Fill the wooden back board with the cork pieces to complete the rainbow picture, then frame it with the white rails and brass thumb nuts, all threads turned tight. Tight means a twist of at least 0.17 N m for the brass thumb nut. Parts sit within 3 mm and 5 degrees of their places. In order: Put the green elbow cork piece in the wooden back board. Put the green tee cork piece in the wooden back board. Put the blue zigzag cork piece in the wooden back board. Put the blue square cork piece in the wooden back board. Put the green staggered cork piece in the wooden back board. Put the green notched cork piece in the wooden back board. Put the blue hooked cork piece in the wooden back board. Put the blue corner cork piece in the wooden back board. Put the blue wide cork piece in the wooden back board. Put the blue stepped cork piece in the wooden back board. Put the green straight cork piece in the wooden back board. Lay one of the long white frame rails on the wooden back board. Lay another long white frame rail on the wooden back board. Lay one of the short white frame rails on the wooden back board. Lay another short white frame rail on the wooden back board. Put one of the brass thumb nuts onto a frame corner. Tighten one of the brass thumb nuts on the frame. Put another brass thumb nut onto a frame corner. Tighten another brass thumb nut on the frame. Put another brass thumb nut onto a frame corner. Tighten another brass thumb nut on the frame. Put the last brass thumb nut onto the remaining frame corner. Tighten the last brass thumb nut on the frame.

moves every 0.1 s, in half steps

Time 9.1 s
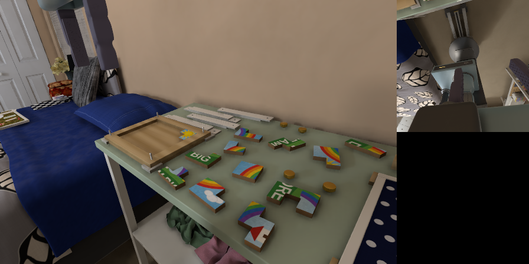C525 R463506323500600500571500429072e397432280

hold
B504500500
B515500500
B529500500
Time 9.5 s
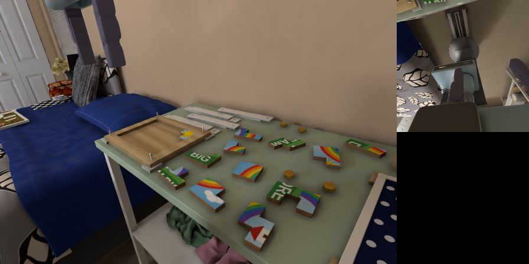C525 R466506326501600500571500429072e399432281

B542500500
B551500500
B556500500
B555500500
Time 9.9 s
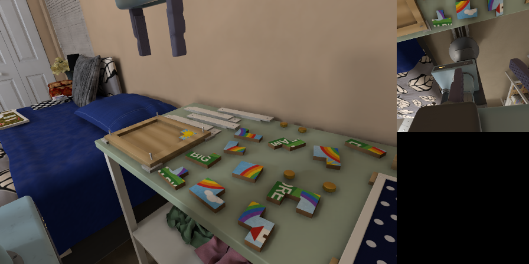C525 R482506342500600500571500429072e414432296

B552500499
B545500499
B534500500
B520500500
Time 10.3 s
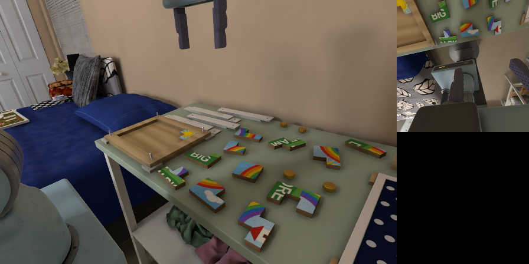C525 R495506354500600500571500429072e428432310

hold
hold
hold
hold
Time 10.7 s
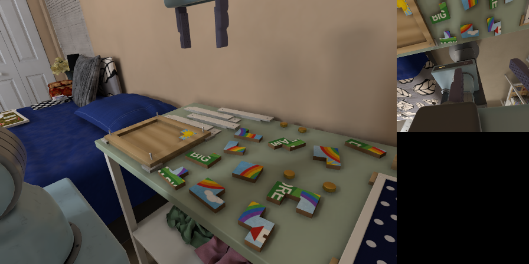C525 R495506354500600500571500429072e429432311

hold
hold
R504500520500500500465
R506500542
R511500565
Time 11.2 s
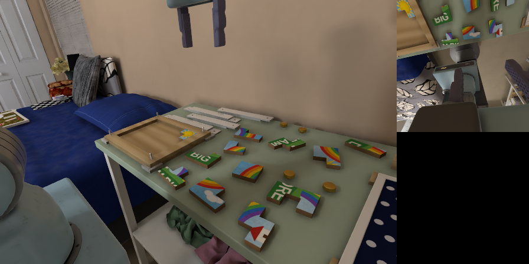C525 R496506357500600500570500429065e431432313

R513500579
R512512580500498500500
R511528572
R509558560
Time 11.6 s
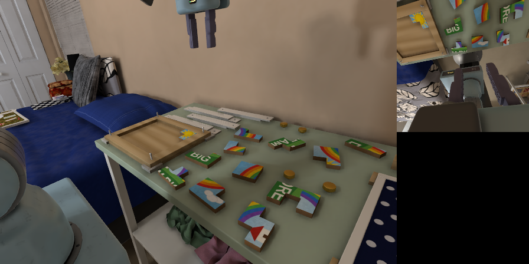C525 R499509376500600500571500430037e441434322

R508586549
R506608538501498498500
R503618527
R502622518
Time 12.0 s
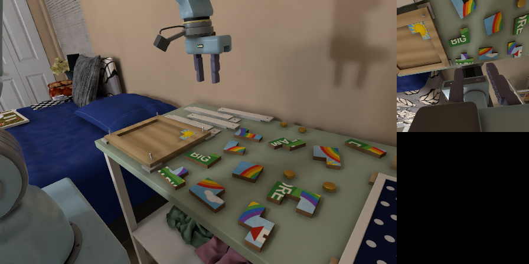C525 R500531384501600500572499430037e451439332

R504624514500498500500
R502618507
R501614504
R501602503503498499500
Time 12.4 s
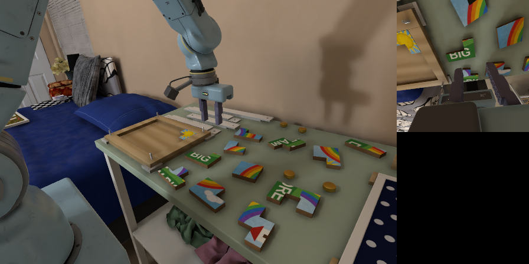C525 R500558387500600500572500431037e463447344

R501584503
R500564500
R500546500
R500524500
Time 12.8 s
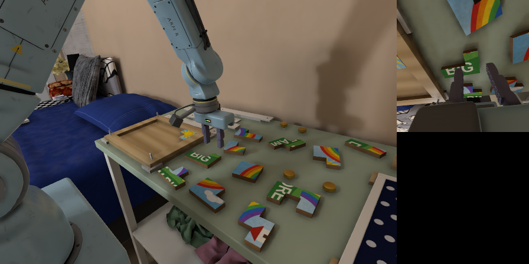C525 R500573387500600501573500432037e470454351

hold
hold
hold
hold
R498512499
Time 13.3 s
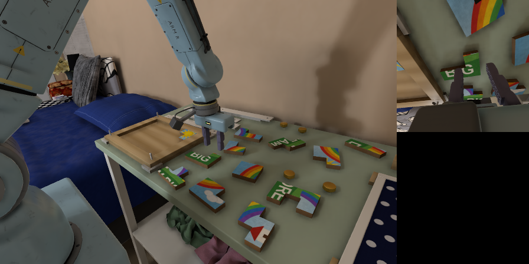C525 R500574387501600501573500432037e470455351

R497524497
R497530497497500501500
R499528497
R500524500
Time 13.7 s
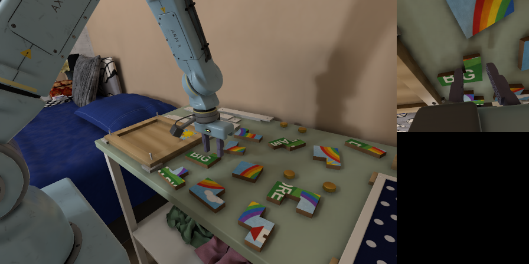C525 R500580387500600500573500432037e473458354

R500518500
R500512500
R500506500500500500486
hold
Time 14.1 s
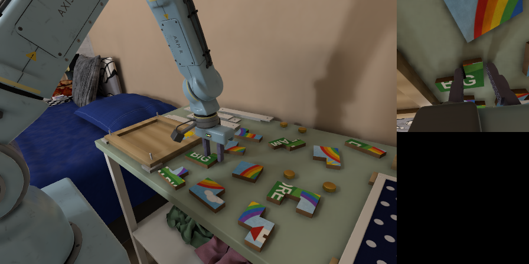C525 R500583387500600500573500432037e474460356

R501500498
hold
hold
hold
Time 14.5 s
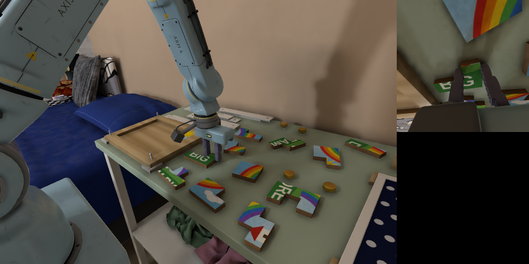C525 R500583386500600500573500432028e474460356

R502500501500500500492
hold
R500500500
hold
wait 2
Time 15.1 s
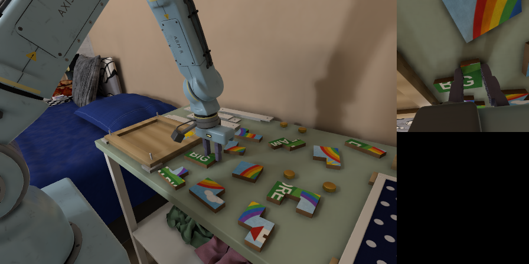C525 R500583387500600500573500432028e474460356

R500482500
R497462501
R486444504500502500500
R473438512
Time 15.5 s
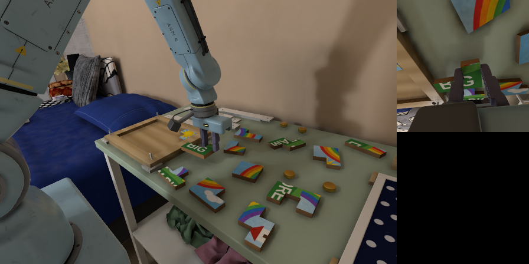C525 R498574387500600500572500431028e470455352

R448444520500502500500
R426458531
R404476539500502500500
R396492542499504502500
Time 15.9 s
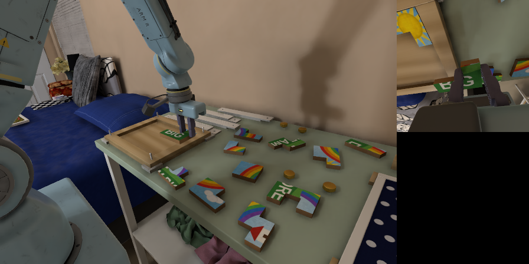C525 R483566393501600500572500430028e457449352

R399504541
R411514537500502500500
R436528524
R459542515
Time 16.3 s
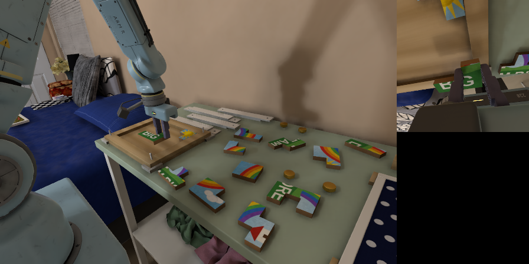C525 R463570401500600500570500429028e447449359

R482542509
R495534502
R500518500
hold
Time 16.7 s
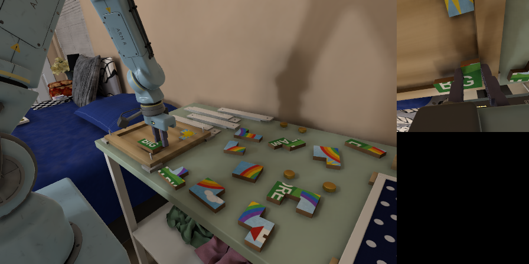C525 R461576402500600500570500429028e448453364

hold
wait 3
R500504500500502500500
R500506500
R500508500
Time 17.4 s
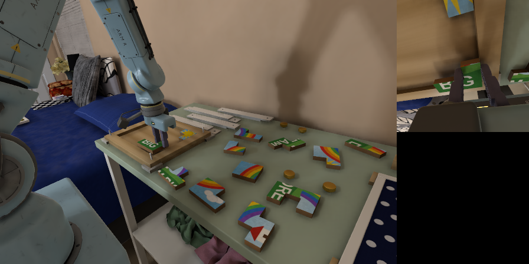C525 R461577402500600500570500428028e448453365

R501510498
R501512498
R501508498
hold
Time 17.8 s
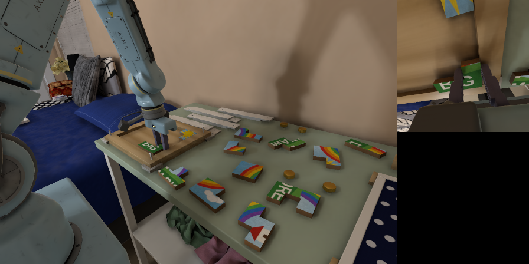C525 R462579401500600500570500428028e449455366

hold
R500500500499500502508
hold
R500500500500500500510
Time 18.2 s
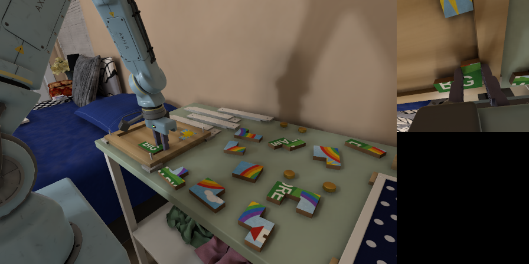C525 R462579401499600500570500428030e450455366

hold
hold
R500498500
R499494502
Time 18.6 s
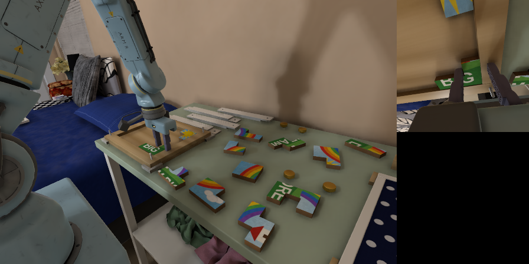C525 R462579401500600500570500428038e449455366

R500480500
R501464496
R507454486500502500500
R514452471500504500500
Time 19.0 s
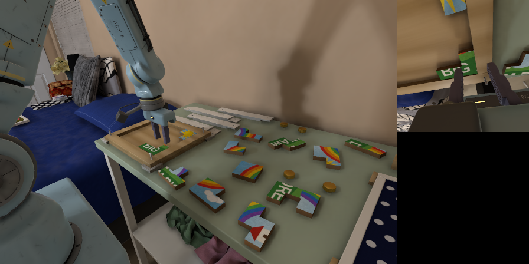C525 R462572400500600500569500428038e447450360

R529462449502506501500
R540476429502508501500
R545492418501510498500
R544504416501510498500
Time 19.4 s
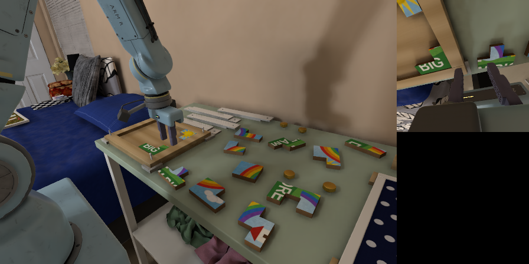C525 R471566384500600501564500423038e450444349

R538518427500508500500
R532530445500506500500
R518536468498504499500
R508534482
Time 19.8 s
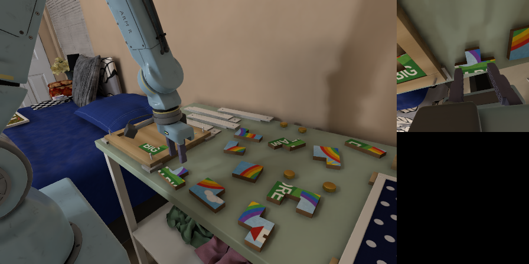C525 R477573373500600501561500421038e457446346

R504520495
hold
hold
hold
R500510500
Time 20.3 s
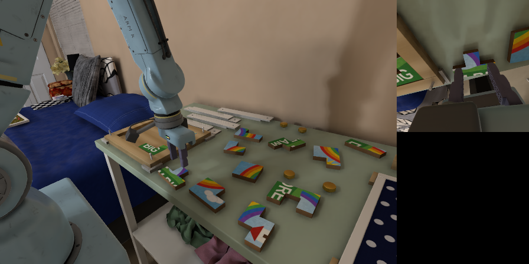C525 R478575373500600501561500421038e458447348

R500522500
R500528500500502500500
R500528500
R500522500
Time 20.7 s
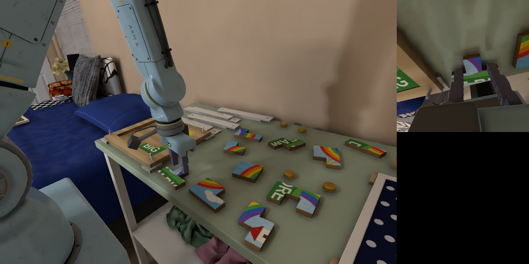C525 R478580373500600501560500420038e462451352

R500516500
R500510500
R500506500500500500485
hold
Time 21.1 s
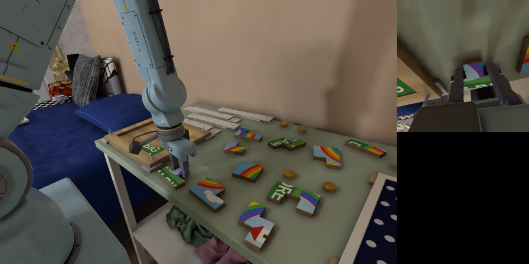C525 R478583373500600501561500420037e463453354

R501500498
hold
hold
R500500500500500500492
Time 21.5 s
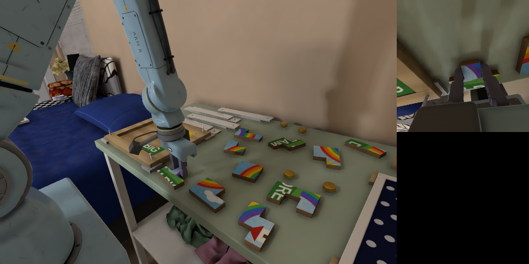C525 R478583373500600501561500420028e463453354

hold
hold
hold
R500484500
R499466502
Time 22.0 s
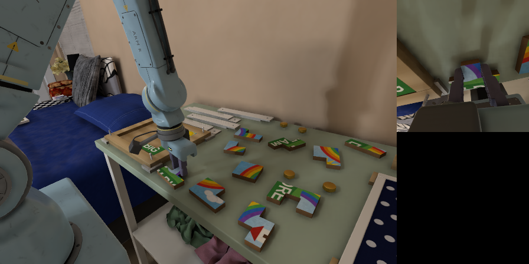C525 R478581373500600501560500420028e463452353

R494448511500498500500
R487442525500496500500
R477446549500494500500
R469458572500494500500
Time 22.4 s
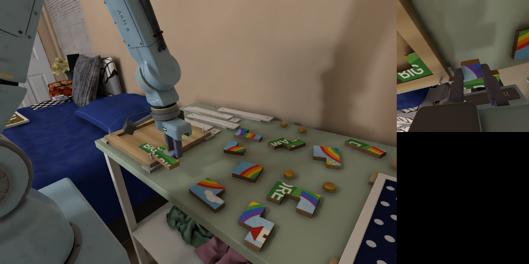C525 R476571377501600501562500422028e453445348

R461474588500494500500
R455486599500492500500
R452496602500490500500
R454502601502492501500
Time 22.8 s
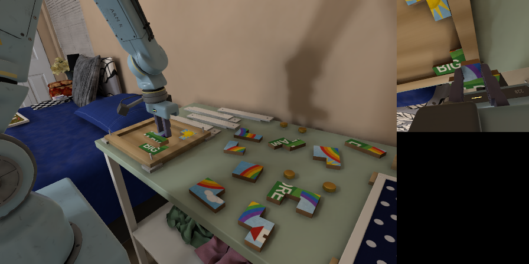C525 R465566399501600500567500426028e446447356

R459508587502494501500
R465514575500494500500
R475528553
R486540533502498501500
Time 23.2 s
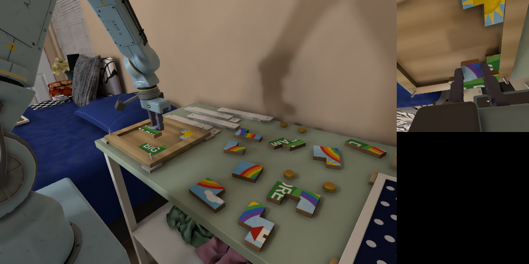C525 R457568415501600500570500429028e443453367

R495538513502498501500
R499530504
R500516500
hold
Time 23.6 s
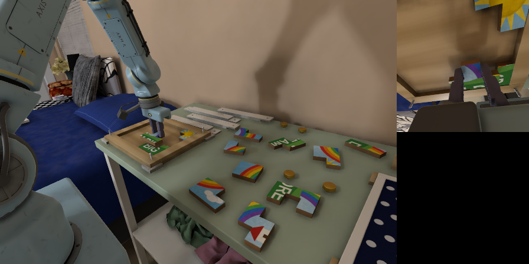C525 R456576418500600501571500429028e444457371

R501500498
hold
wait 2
R502502501
R502504501
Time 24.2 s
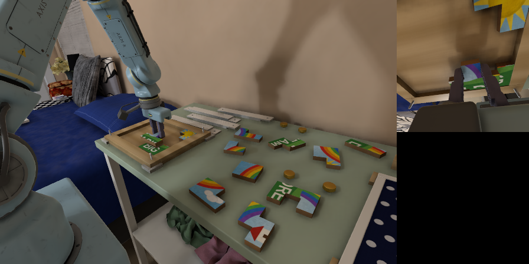C525 R456576417500600501571500429028e444457372

R502508501
R502510501
R500512500
R498510499
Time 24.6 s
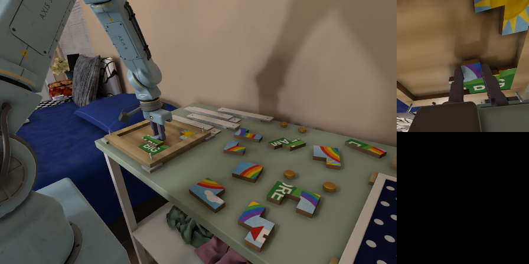C525 R457578418500600501571500429028e444459373

R498510499
R500510500
R500508500
hold
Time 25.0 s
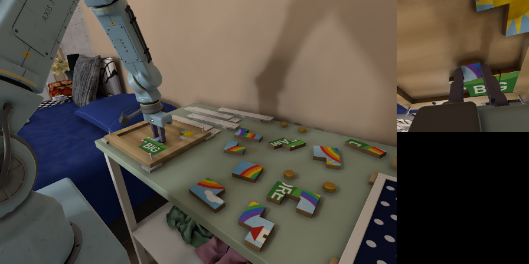C525 R456580417500600501571500429028e445460374

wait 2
R500500500500500500510
hold
R500500500500500500505
R500498500
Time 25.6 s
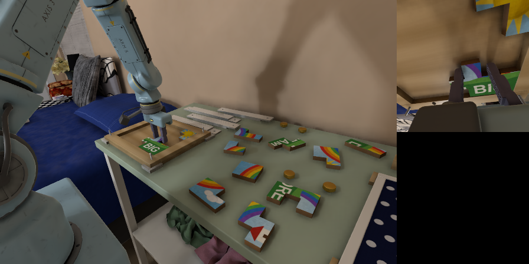C525 R456580417500600501571500429037e445460374

R500488500
R500470500
R505454491500498500533
R516446474
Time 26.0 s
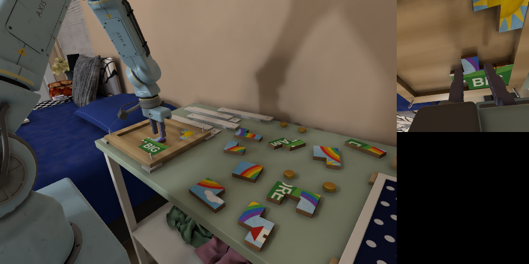C525 R457574417501600501571500430037e444456370

R530452449
R545464425499498502500
R558478408
R562490401498498499500
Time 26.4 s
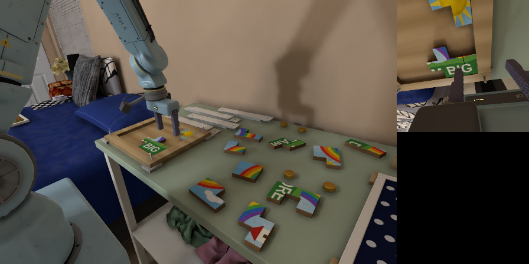C525 R467566401500600501572501430066e448448357

R560498400498496499500
R563500399500496500500
R563500399500496500500
R560500400500496500500
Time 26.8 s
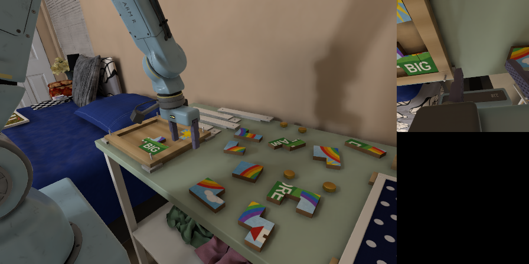C525 R479566382500600501574501432066e456444344

R563500399500496500500
R563500399498496499500
R563500399498496499500
R562500401500496500500
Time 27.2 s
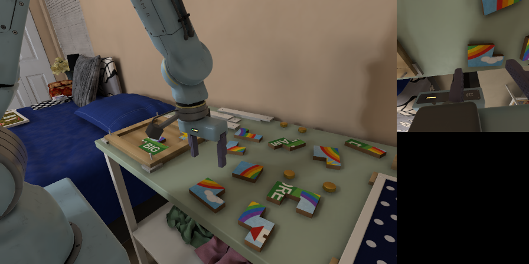C525 R495566357500600500576500435066e463443331

R561504403500496500500
R559508404
R553516415
R543524430500498500500
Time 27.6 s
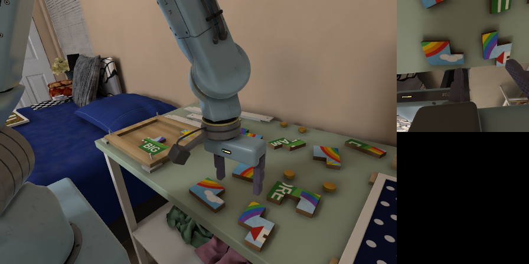C525 R506567338500600501577501437066e471445320

R532532452
R518536472
R508528490
R501512496
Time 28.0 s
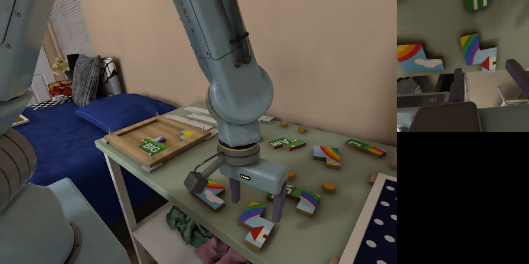C525 R513575329500600501578501437066e479449317

hold
hold
hold
R500510500
